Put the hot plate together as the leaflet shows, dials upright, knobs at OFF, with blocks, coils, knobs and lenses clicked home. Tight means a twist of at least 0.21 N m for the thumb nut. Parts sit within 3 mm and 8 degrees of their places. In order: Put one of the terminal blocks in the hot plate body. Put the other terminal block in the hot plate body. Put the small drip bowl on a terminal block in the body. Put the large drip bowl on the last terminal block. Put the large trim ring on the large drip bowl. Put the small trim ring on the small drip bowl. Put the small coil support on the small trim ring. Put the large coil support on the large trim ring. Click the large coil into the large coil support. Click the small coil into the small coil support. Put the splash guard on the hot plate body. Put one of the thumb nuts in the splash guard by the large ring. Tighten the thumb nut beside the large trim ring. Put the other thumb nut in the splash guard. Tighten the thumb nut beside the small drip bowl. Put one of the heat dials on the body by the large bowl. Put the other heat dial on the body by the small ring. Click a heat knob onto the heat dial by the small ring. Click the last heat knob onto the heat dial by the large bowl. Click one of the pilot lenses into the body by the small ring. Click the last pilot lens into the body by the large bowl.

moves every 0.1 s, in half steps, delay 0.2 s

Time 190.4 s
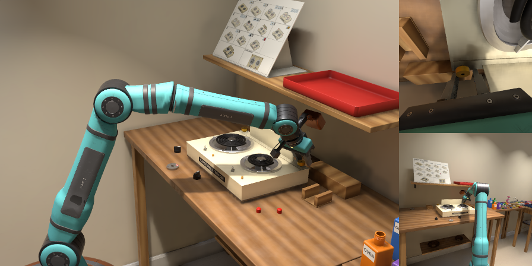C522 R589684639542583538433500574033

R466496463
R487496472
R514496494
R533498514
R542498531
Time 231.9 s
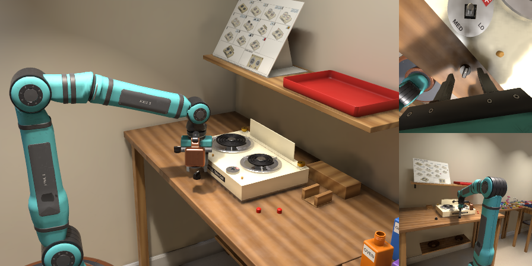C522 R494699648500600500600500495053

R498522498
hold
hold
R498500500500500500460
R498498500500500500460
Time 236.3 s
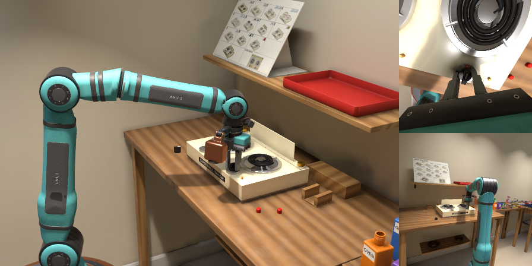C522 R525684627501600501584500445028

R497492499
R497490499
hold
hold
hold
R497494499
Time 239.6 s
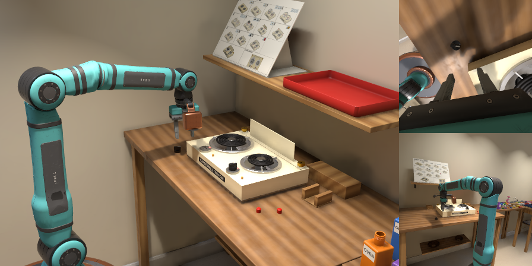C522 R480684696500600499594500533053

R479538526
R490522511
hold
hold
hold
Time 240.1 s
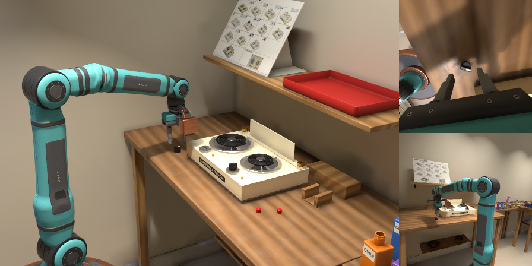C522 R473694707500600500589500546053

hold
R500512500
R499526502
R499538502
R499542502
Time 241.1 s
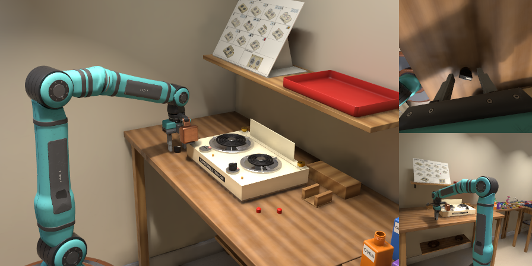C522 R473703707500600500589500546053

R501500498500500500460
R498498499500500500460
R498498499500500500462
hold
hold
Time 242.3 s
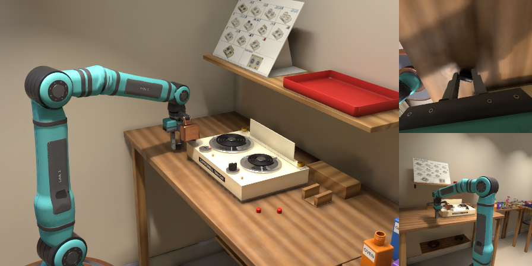C522 R474699706500600500588500548029

R568422415500462500500
R574436405500462500500
R579452396498462499500
R581464395499462499500
R577480396499464499500
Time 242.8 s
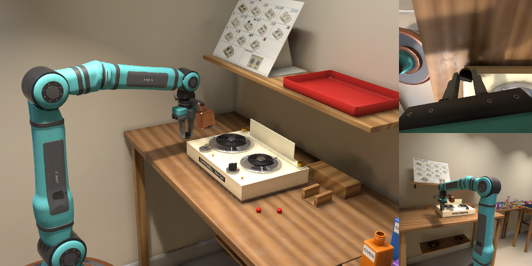C522 R485682694499600500575500567029

R571492406499468499500
R554508427499476498500
R535518451499484498500
R518516473
hold
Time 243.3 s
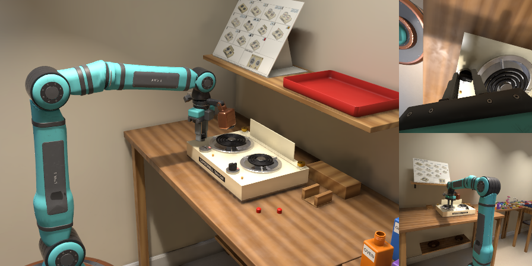C522 R499678676499600500558500582029

hold
hold
hold
R497504499
R497510499500498500500
R499514498
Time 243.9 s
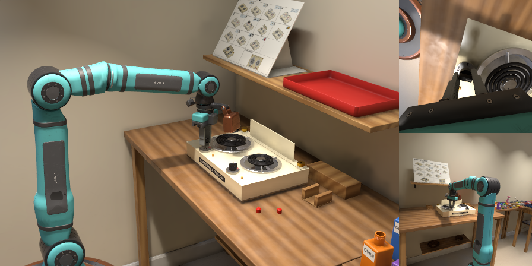C522 R502680672500600499555500584029

R499516498
R499520498
R497526499
R497530499
R497532499
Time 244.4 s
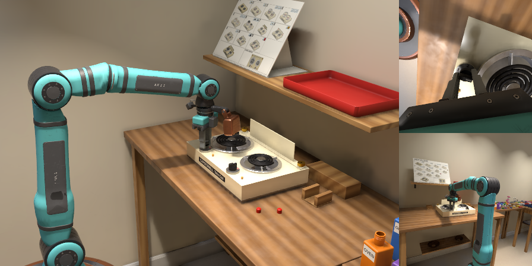C522 R502684672500600500554500584029

R497532499500500500500
R497530499
R497512499
R497496499
R497492499
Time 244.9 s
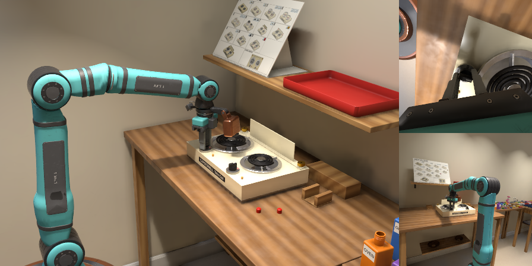C522 R502684672501600500554500584029

R497490499
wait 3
R497494499
R497496499500500500510
R497498499
hold
hold
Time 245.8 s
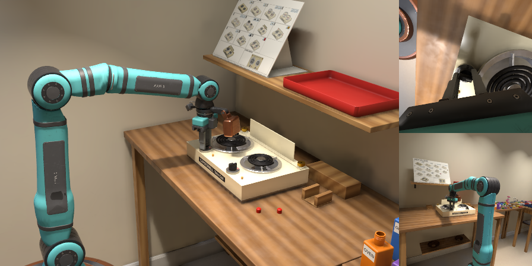C522 R502684672501600500554500584030

R498496501
R497474499
R500452496
R509438480
R521438458500498500500
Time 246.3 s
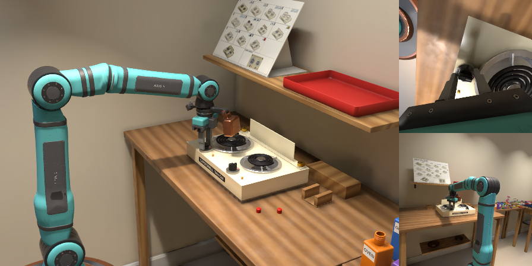C522 R502684672500600500554500584038

R540450425500494500500
R555464396500490500500
R564478375500488500500
R568488365500488500500
R570494362500488500500
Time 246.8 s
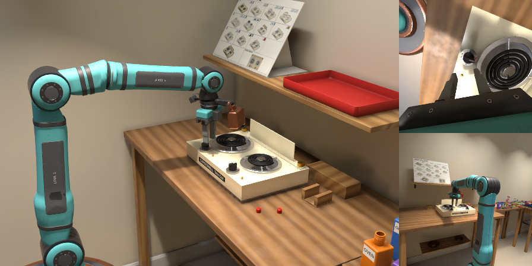C522 R506674664500600500552500585038

R570500360500488500500
R570506360500488500500
R569510360499488498500
R568514359499488498500
R567520359499488498500
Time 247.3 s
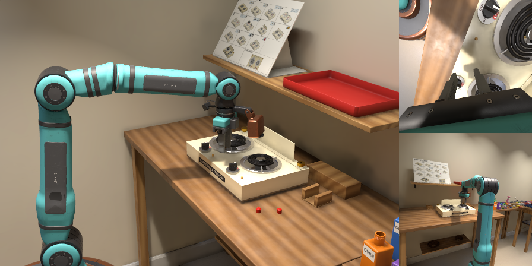C522 R520673638500600501545499589038

R567528359497488499500
R563536362497488499500
R559550368497488499500
R555560376497488499500
R549574389499490498500
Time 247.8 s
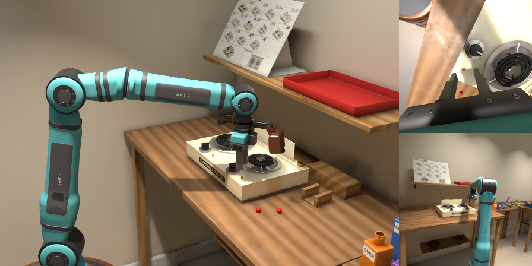C522 R534678609500600501537499593038

R542582406499492498500
R528578431500494500500
R518564454
R509542476
R503520489497498499500
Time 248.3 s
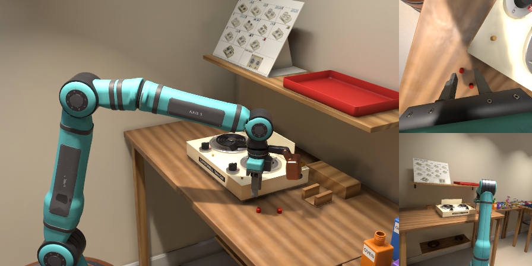C522 R542691592500600501532499595038

hold
hold
R497498499500500500500
hold
R498500501
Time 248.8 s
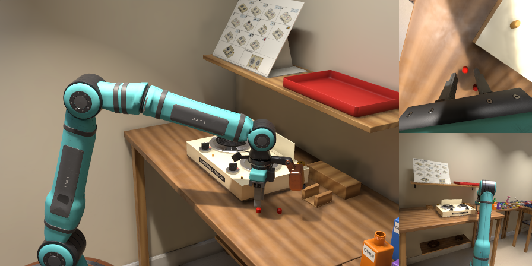C522 R544696588500600500530500595038

R498514501
R498530501
R497540499
R497540499
R497528499
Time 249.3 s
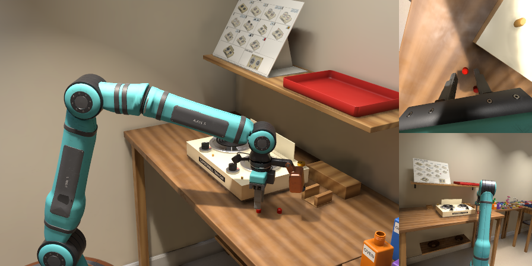C522 R544699588500600500531500595038

hold
hold
R497498499500500500462
hold
hold
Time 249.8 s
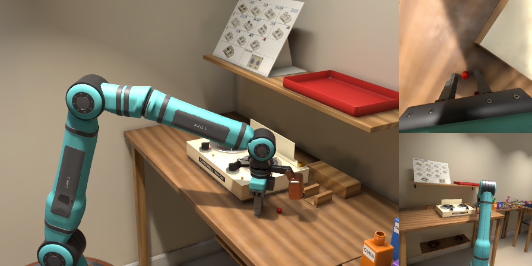C522 R544704588500600500531500595038

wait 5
R496496501
hold
hold
R496470506499498498500
R492442513499496498500
R483408531500488500500
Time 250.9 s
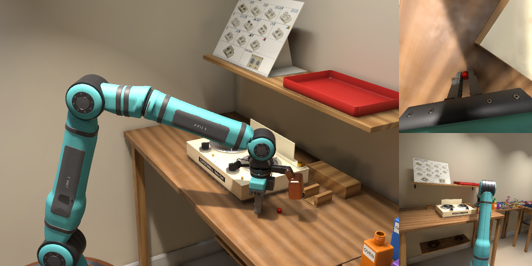C522 R544704588500600500531500595015

R472392551500482500500
R463392572500476500500
R455400587500472500500
R451426596500472500500
R450452598500472502500
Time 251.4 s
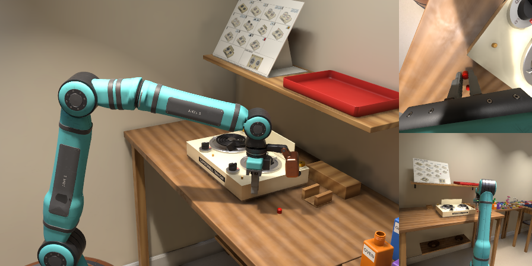C522 R540688596500600500521500598015

R458482582502478502500
R469504558502484502500
R481512534502490500500
hold
R494502506
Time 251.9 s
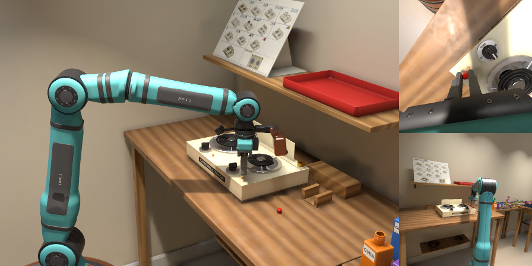C522 R533681612500600500506500600015

hold
hold
R496504500
R496512500
R496516500
R498518500
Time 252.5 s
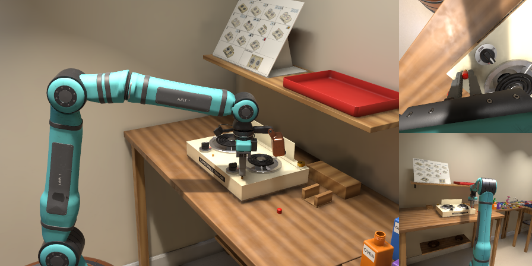C522 R532682613500600500504500600015

R498520500
R498524500
R498530500
R496532500
R496532498
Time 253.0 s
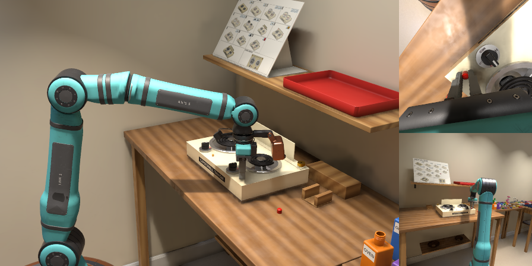C522 R532686613500600500504500600015

R496530498
R496512498
R496496500
R496492500
R496490500
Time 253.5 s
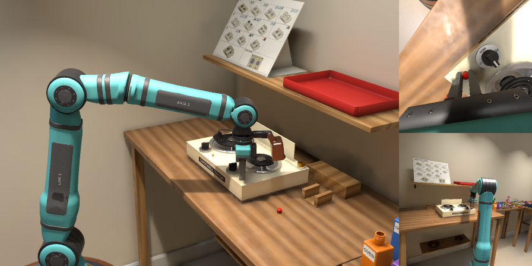C522 R532687613501600500504500600015

hold
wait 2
R496494500
R496496500500500500510
hold
hold
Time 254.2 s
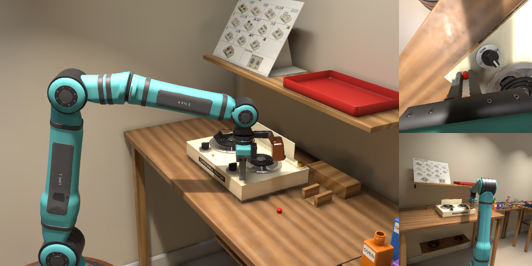C522 R532686613500600500505500600023

hold
R498496500
R500480498
R504462494
R521458479500494500500
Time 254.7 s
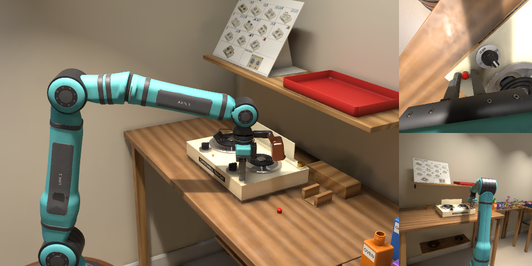C522 R532686613500600500505500600025

R540466462500488500515
R566490439500482500500
R586510422500478500500
R596530412500476498500
R599546411500474498500
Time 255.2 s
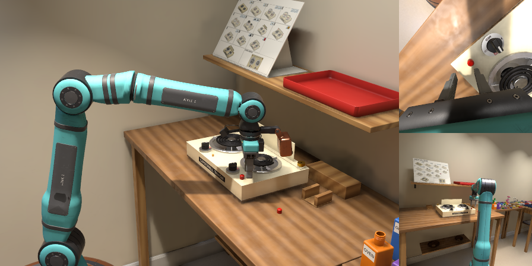C522 R538681607500600500499500600040

R592558414500474498500
R582562424500478500500
R560558439500482500500
R541550460
R521532477
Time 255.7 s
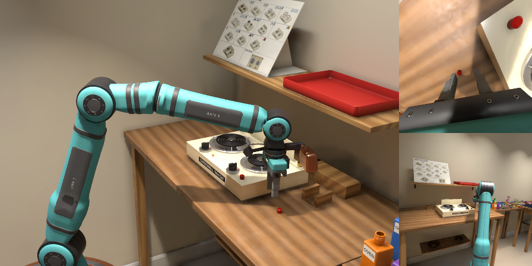C522 R558692590499600501482499598040

hold
hold
hold
hold
R498514500
R500530500
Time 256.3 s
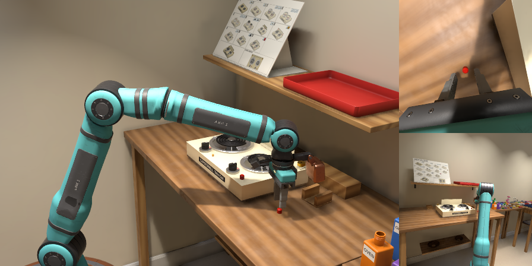C522 R560696587500600500479499598040

R500542500
R498540500
R498528500
hold
R498504500
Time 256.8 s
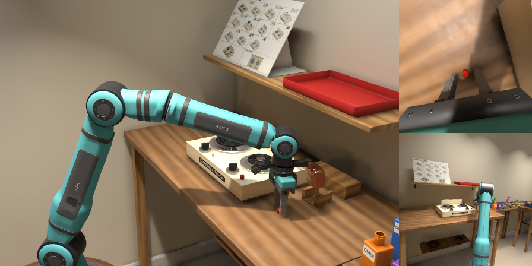C522 R561702587500600500479500598040

R498500500498498500460
hold
hold
R496498501500500500500
hold
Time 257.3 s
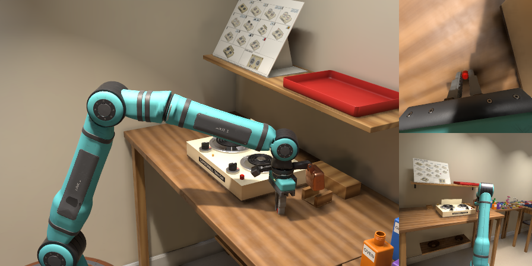C522 R561704587500600500478500598015

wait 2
R495474505
R488450516
R471422537
R456406562
R441404583
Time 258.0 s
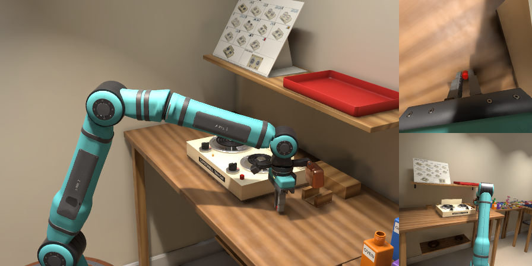C522 R560700588499600500479500598015

R432410596
R426422605
R421432610
R417442615
R415450618
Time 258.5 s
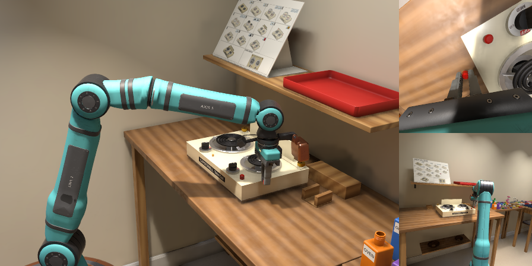C522 R549684604500600499479501598015

R412460620
R410468622
R406478621
R404486620
R402498620
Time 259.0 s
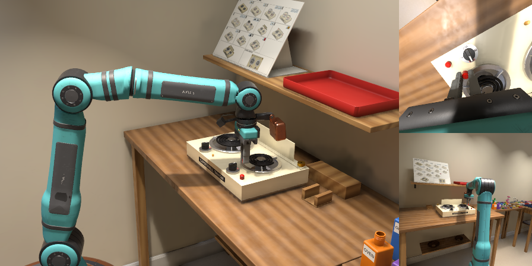C522 R533676627500600499479501598015

R404506620
R407516615
R414524604
R431532579
R451534555
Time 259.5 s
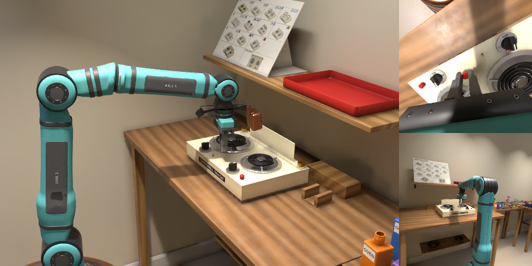C522 R516677649500600499479501598015

R473526529
R487514513
hold
hold
hold
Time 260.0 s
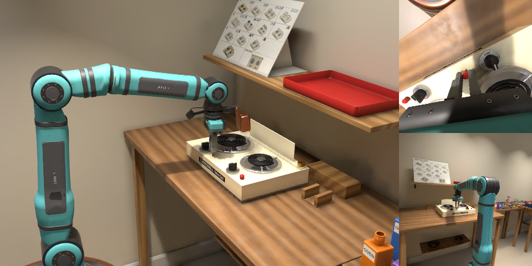C522 R509682658500600500479500598015

R498504502
R500512502
R500516502
R500518500
R498520500
R496524499
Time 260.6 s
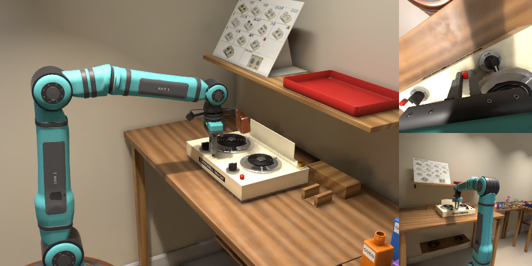C522 R509684658500600500479500598015

R496530499
R496534499
R498536500
R498530500
R498514498
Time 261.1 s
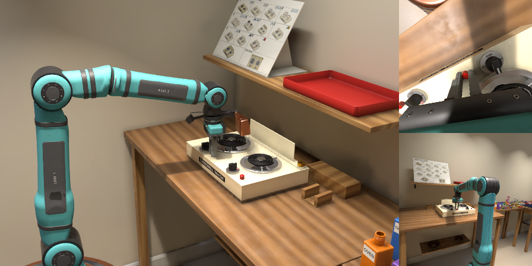C522 R509686659501600500479500598015

R498496498
R498492498
hold
hold
hold
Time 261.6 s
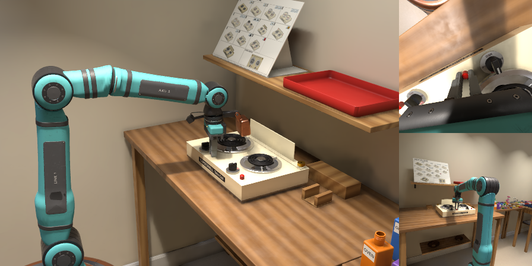C522 R509686658499600500479500598015

hold
R498494500
R498498500498500500510
hold
hold
hold
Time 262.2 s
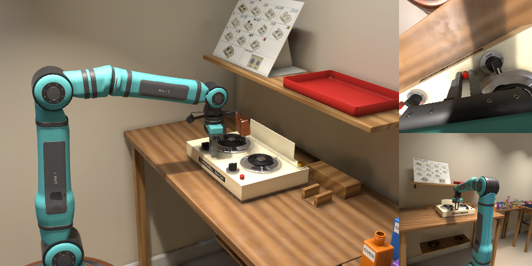C522 R509686658500600500479500598025

R498494502
R496476499
R493454496502498498500
R481428486504494493500
R467410474507488487522
R453398463508484481500
